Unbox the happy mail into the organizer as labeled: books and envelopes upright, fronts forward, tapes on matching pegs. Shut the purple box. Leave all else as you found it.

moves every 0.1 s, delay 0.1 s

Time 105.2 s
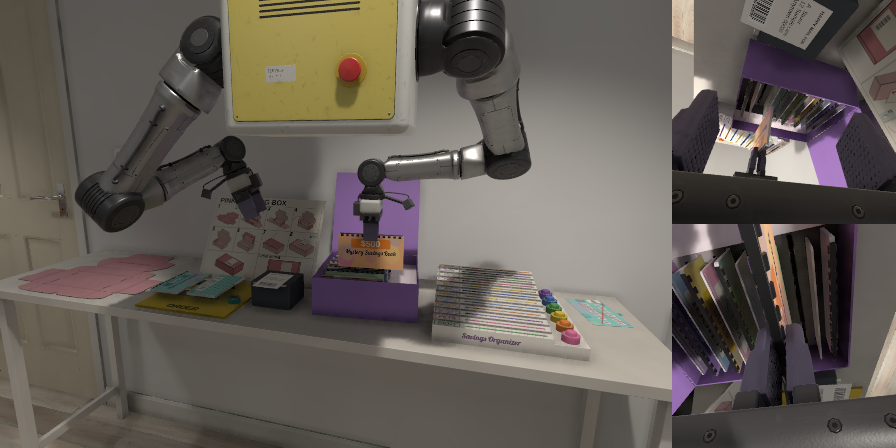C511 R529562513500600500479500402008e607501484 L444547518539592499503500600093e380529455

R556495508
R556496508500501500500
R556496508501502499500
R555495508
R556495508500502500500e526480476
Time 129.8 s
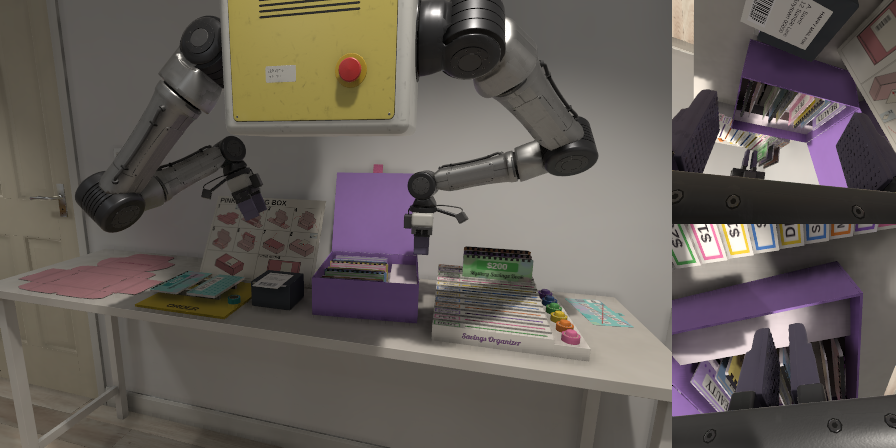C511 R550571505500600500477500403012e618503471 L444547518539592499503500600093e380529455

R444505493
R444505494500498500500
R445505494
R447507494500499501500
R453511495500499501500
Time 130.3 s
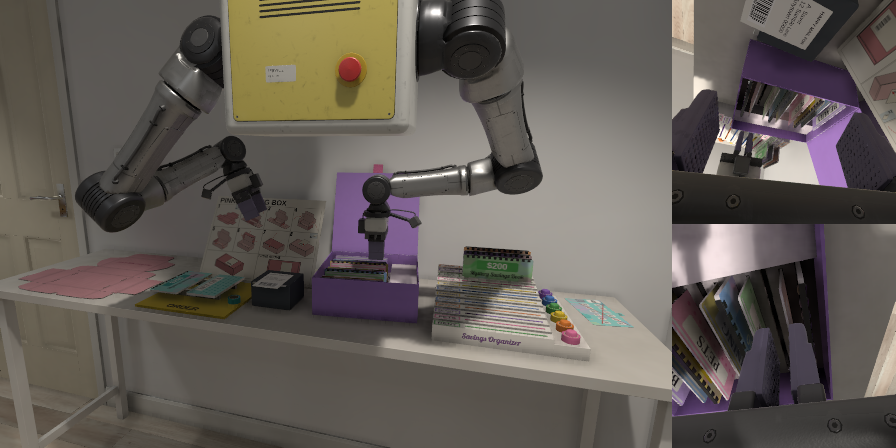C511 R519574501500600500480500402012e595515482 L444547518539592499503500600093e380529455

R470516496500499500500e472512507
R487519498
R498515500
R500508500
hold
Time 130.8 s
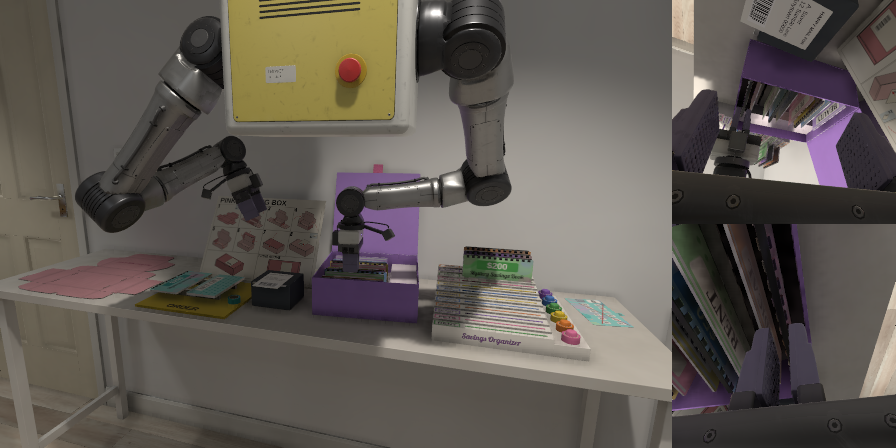C511 R508582500500600500480500402012e586519483 L444547518539592499503500600093e380529455

hold
hold
R500507500
R500515500
R500519500
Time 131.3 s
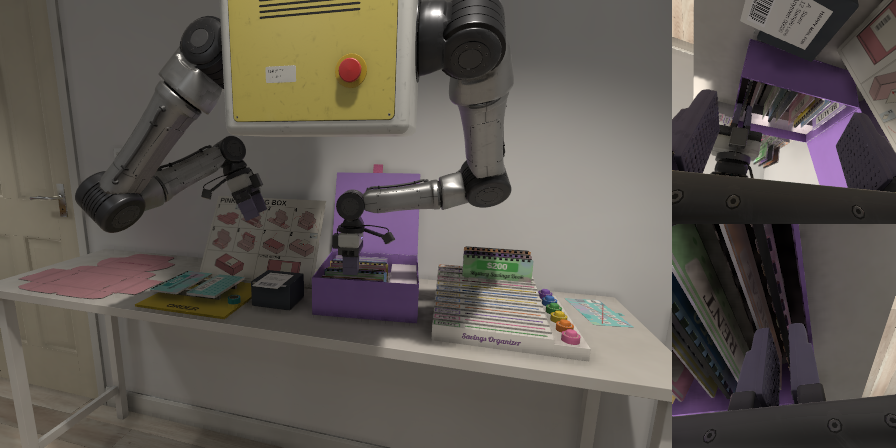C511 R508585500500600500480500402012e586520482 L444547518539592499503500600093e380529455

R500518500
R500513500
R500506500
hold
R500500500
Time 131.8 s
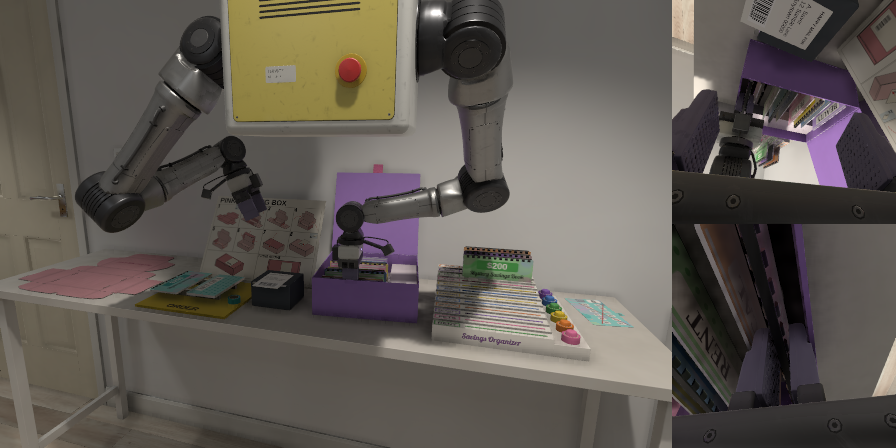C511 R508591500500600500480500402012e585522481 L444547518539592499503500600093e380529455

hold
hold
R500500500500500500488
hold
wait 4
R500496500
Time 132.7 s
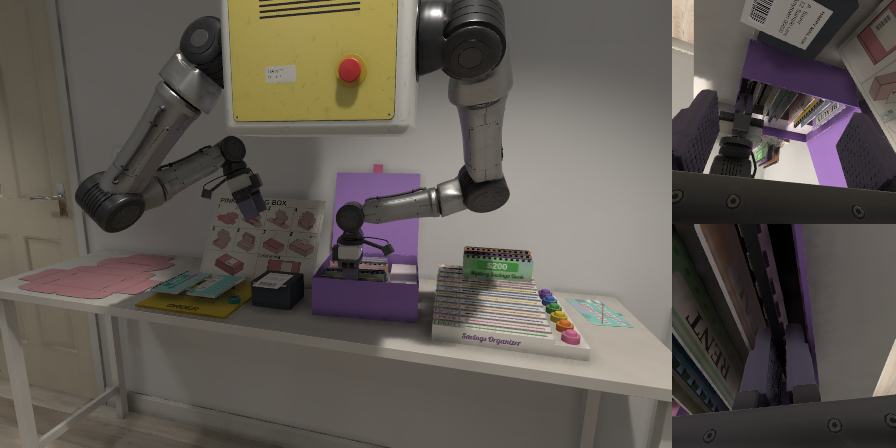C511 R508591500500600500481500402008e585522481 L444547518539592499503500600093e380529455

R500488500
R500476500
R500463501
R501453501
R504447501e511479514
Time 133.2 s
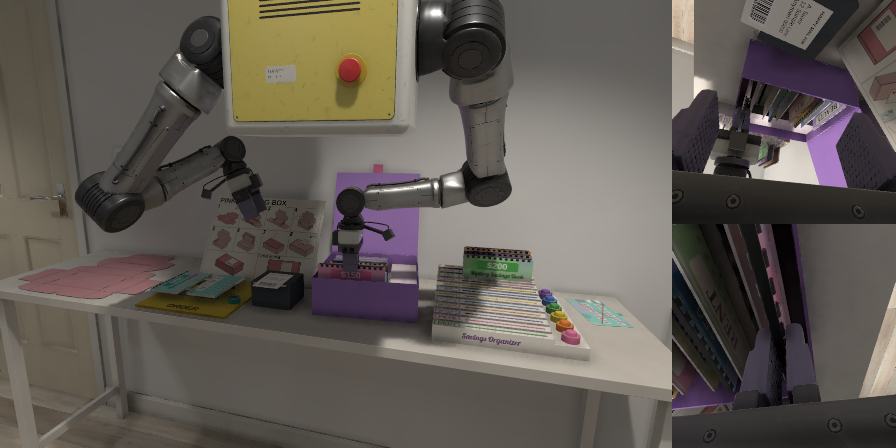C511 R508575500500600500480500402008e588518484 L444547518539592499503500600093e380529455

R515452501e520477510
R533464502e533477499
R547479502499501500500
R555492503500502500500
R557500503500502500500
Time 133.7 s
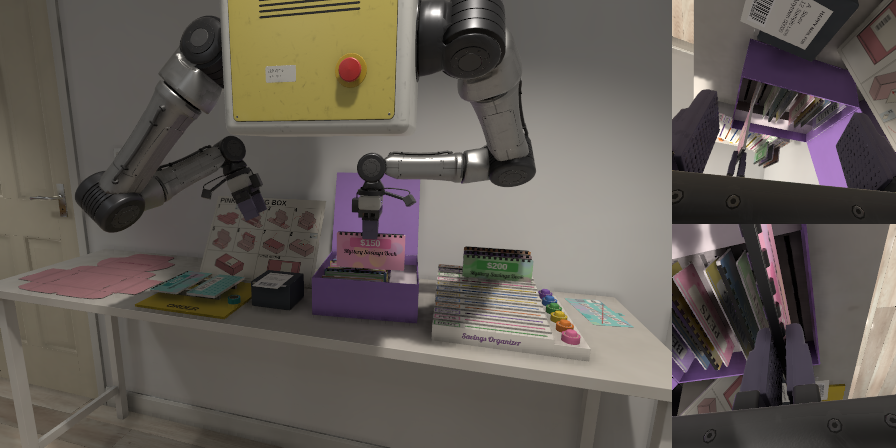C511 R527559501500600500479500402008e606506481 L444547518539592499503500600093e380529455

R557502503500502500500
R557503504
R557503504500501499500
R557503503500502499500
R557502503500502500500
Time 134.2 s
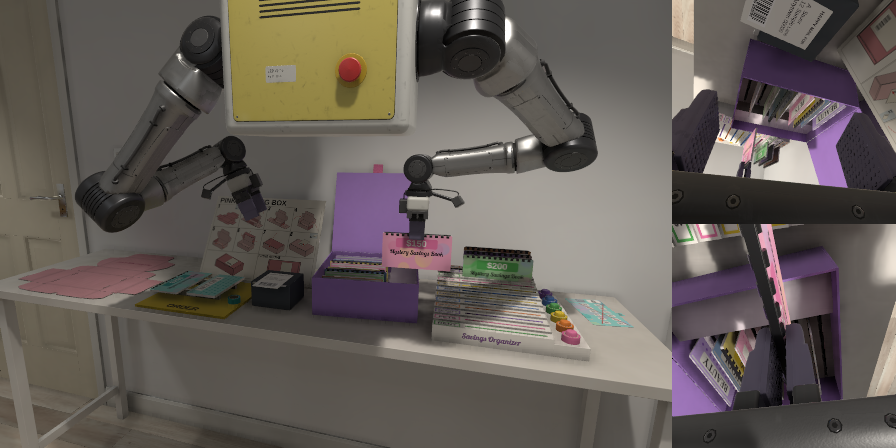C511 R558560503500600500476500403008e627496464 L444547518539592499503500600093e380529455

R558502503500502500500e526477469
R558502504e523477470
R557502504500502500500e518480472
R557502503
R556503503500502499500
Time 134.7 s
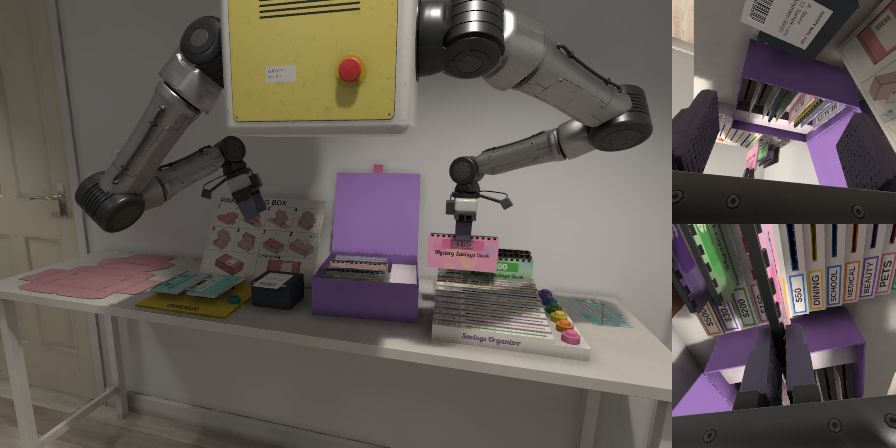C511 R589561505500600500473500404008e639485447 L444547518539592499503500600093e380529455

R556503503
R546508503500501500500
R529517502
R512520501
R503515500
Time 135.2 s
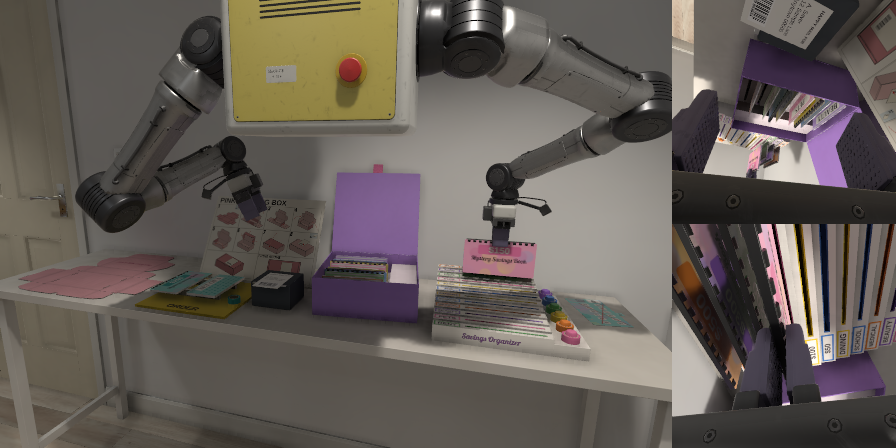C511 R609568506500600500472500404008e641483441 L444547518539592499503500600093e380529455

R501507500
R500502500
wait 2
R500500500
R500500500501501501500
R500501499502501503500
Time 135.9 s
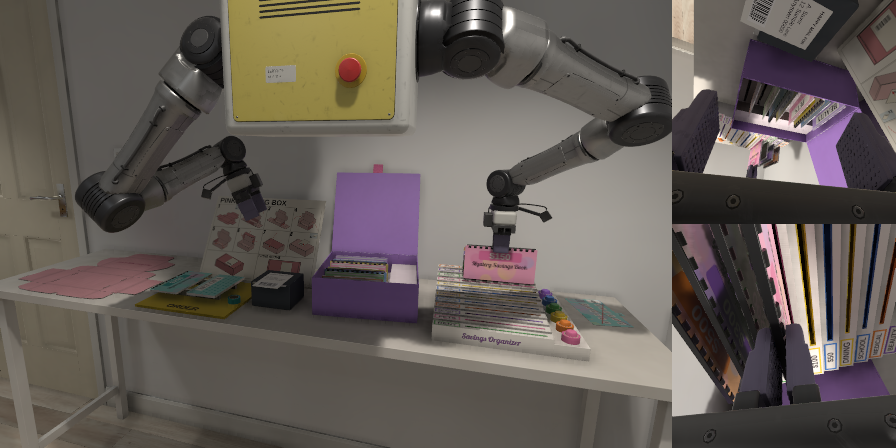C511 R609570506499600500471500404008e640484441 L444547518539592499503500600093e380529455

R501502498501500504500
R502505498
R502506499
R501505499500500499500
R500507500500500498500
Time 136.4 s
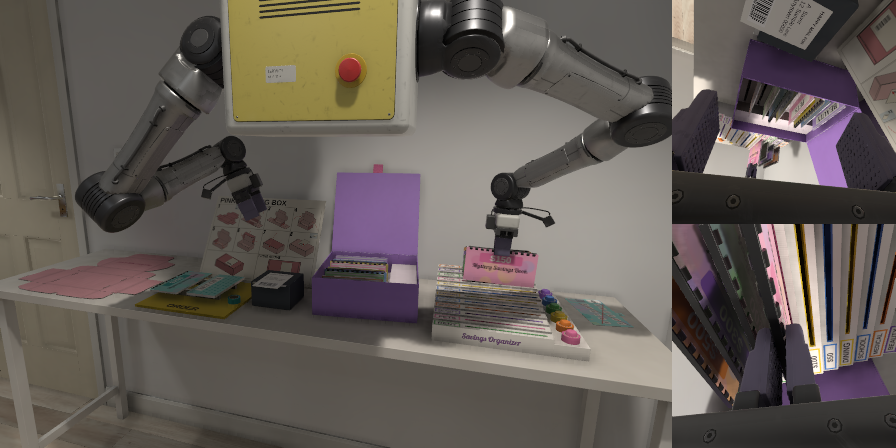C511 R610572505496600501471500404008e640484440 L444547518539592499503500600093e380529455

R497514501499500497500
R497517501499500497500
R498515500
R500510500
hold
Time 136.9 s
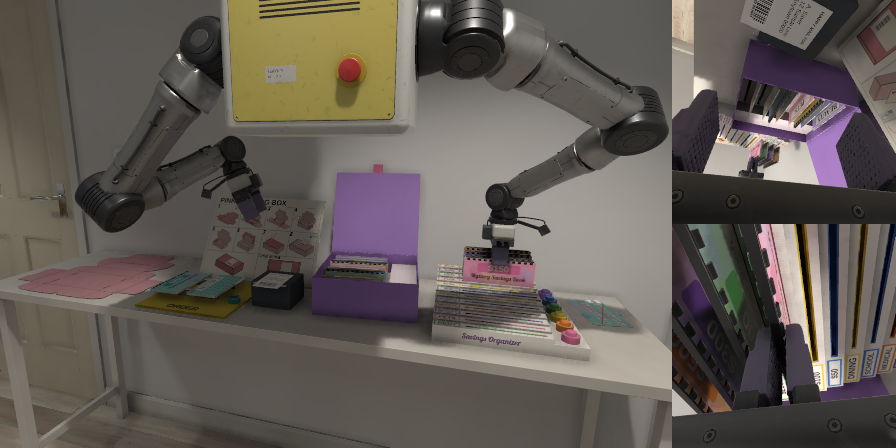C511 R609579505500600500471500404008e638489443 L444547518539592499503500600093e380529455

hold
hold
hold
R500500500500500500510
R500500500500500500504
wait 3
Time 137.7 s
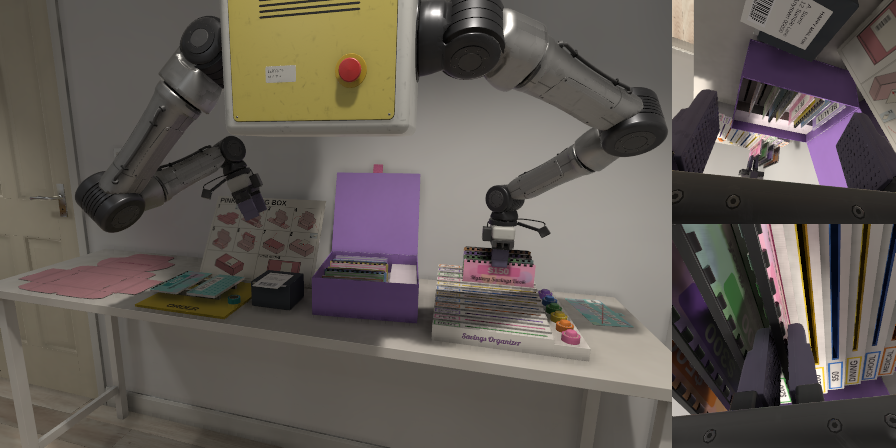C511 R609579506500600500471500404012e638489443 L444547518539592499503500600093e380529455

hold
R500498500
R500492500
R499484501
R490474504e504488502
R478470508
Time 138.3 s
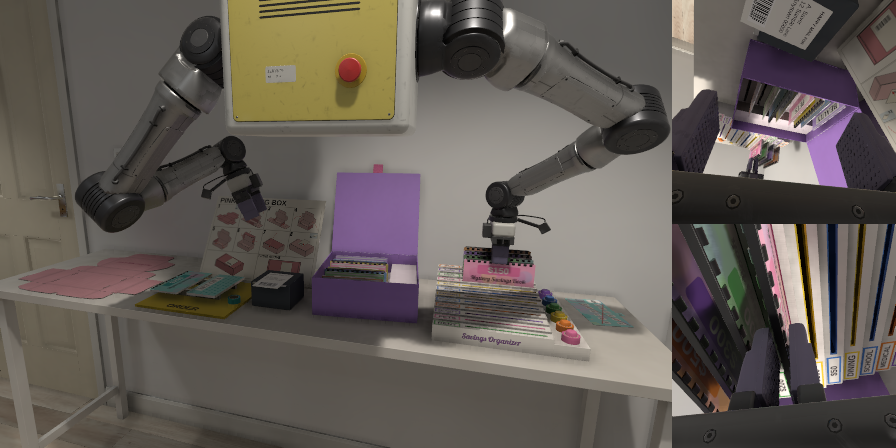C511 R608574506500600501471500404012e639486443 L444547518539592499503500600093e380529455

R463480514500499500500
R451496518499498500500
R446504520499498500500
R447505520500498500500
R448505520
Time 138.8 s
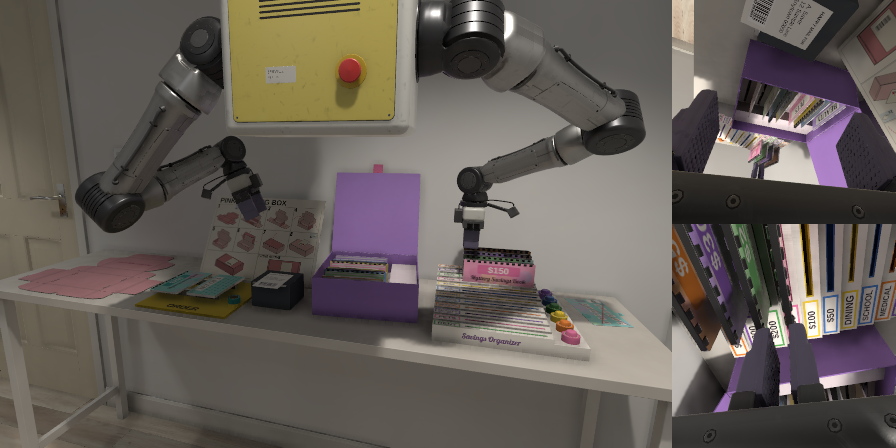C511 R585569514500600500474500404012e632492458 L444547518539592499503500600093e380529455

R447505520500499500500e472515538
R446504520500498500500
R447504520
R448505519500498500500
R448505519
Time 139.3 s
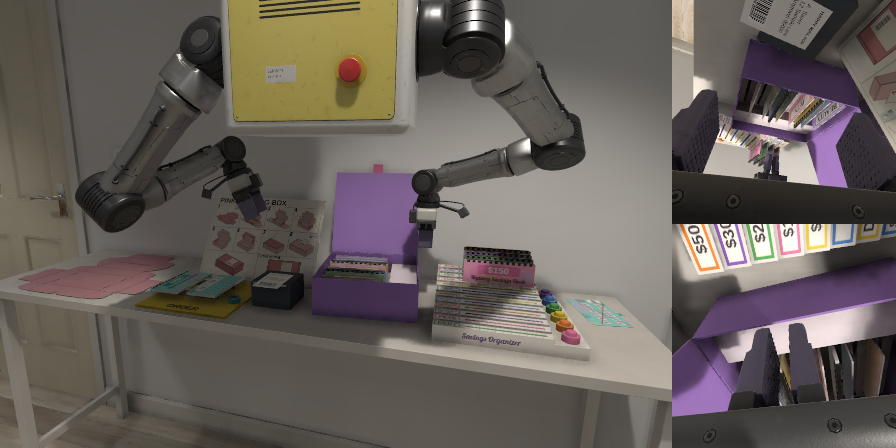C511 R557571525500600500476500403012e615500477 L444547518539592499503500600093e380529455

R447504520500498500500
R447504520
R447504520500498500500e455507527
R449506519e454506525
R456511517501499501500e457507518
